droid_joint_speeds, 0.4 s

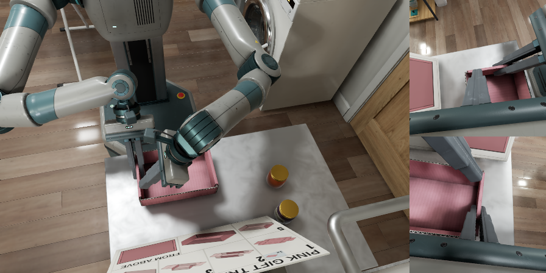R joints 77 25 -79 117 -135 100 86, 648 -63 39, 59 -2 -81, -4 -100 0, 8. L joints 79 15 -63 73 -87 84 -40, 707 -47 92, -3 -54 -84, -100 6 0, 0. Torso joints 545. Base. Camera 1028 -6 804, -51 18 -84, 24 97 6

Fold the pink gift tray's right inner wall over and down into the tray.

[-0.02, 0.00, -0.01, -0.01, -0.02, -0.02, 0.00, 0.95, -0.07, 0.00, -0.03, -0.01, -0.04, -0.06, -0.05, 1.00, 0.000, 0.000, 0.000, 0.000]
